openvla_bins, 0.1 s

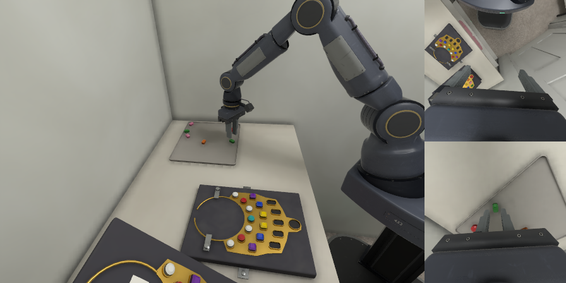R 82 -34 872, 5 83 56, -71 43 -56, 25. L 363 -33 108, 5 82 57, 64 41 -65, 110. Base. Camera 518, -5 -82 -57

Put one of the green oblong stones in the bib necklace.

128 130 129 128 128 128 58 128 128 128 128 128 128 255 128 128 128
